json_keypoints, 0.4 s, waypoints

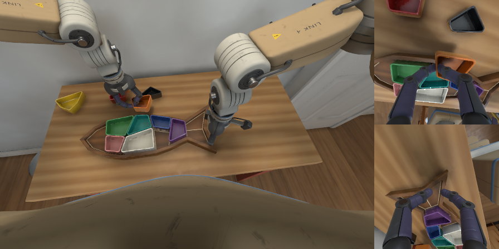R 289 -91 959, 0 1 -100, -94 35 0, 16, tips 0 -16 146, 0 16 147. L 418 209 959, 1 -4 -100, 39 -92 4, 0, tips 0 7 145, 0 -7 146. Base. Head 0 63. Camera 83 -2 1449, 45 0 -89, 0 -100 0
{"right": {"points": [289.3, -91.5, 1078.7, 306.3, -97.1, 958.7, 272.6, -84.6, 958.7], "thumb": [0.0, -16.4, 145.7], "index": [0.0, 16.1, 146.6]}, "left": {"points": [416.4, 214.3, 1079.1, 421.8, 199.9, 959.6, 414.1, 218.3, 958.7], "thumb": [0.0, 7.0, 145.1], "index": [0.0, -6.6, 146.0]}, "base": [0.0, 0.0, 0.000], "head": [-0.002, 1.098]}

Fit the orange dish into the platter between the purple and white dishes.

{"right": {"points": [289.0, -91.0, 1078.8, 306.0, -96.9, 958.8, 272.2, -84.4, 958.8], "thumb": [0.0, -16.5, 145.7], "index": [0.0, 16.2, 146.5]}, "left": {"points": [414.7, 213.8, 1079.4, 421.5, 200.1, 960.0, 413.8, 218.6, 959.1], "thumb": [0.0, -21.0, 126.4], "index": [0.0, 33.9, 114.7]}, "base": [2.0, -30.4, -0.122]}
